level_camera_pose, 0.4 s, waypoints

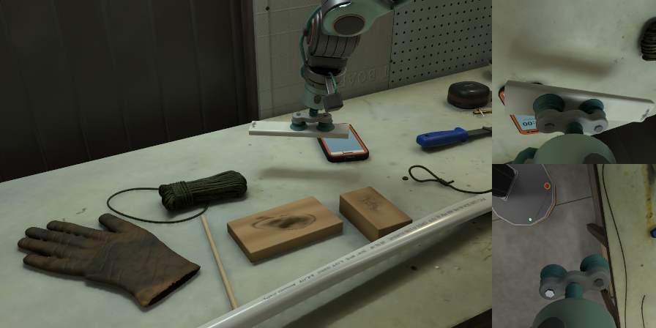R 689 211 507, -9 100 3, -44 -7 89, 40. L 94 357 808, -16 95 28, -96 -21 17, 0. Camera 1353, -3 46 88, 100 6 0
R672553377491600503456493589040 L523589452484595528404479517000

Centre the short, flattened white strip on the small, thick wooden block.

L539591426478597513405482475000
